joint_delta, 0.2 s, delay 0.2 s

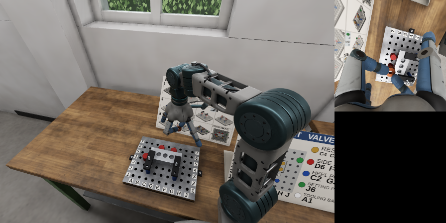R joints -1 -45 5 102 -1 76 -102, 451 242 1035, -4 -4 -100, -86 51 2, 13, tips 0 -16 127, 109 0 150, 0 16 127, -97 0 156. Torso joints 575. Base. Head 14 43. Camera 20 183 1552, 71 18 -68, 25 -97 0

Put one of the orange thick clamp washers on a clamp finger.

R410459507546480461643487t500503498i500500500m500495496r500500500 E499500
